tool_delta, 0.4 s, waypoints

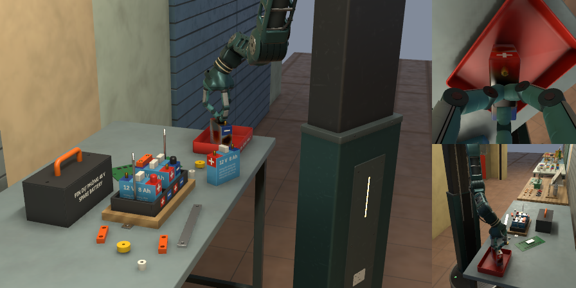R 12 564 1785, 3 100 -1, 99 -3 -13, 6, tips 0 -6 149, 6 3 149, -19 11 150. Base. Camera 1450, 0 35 94, 100 0 0

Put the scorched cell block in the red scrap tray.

R500500498500500500494t500503495i491495492m517490491 B500500500
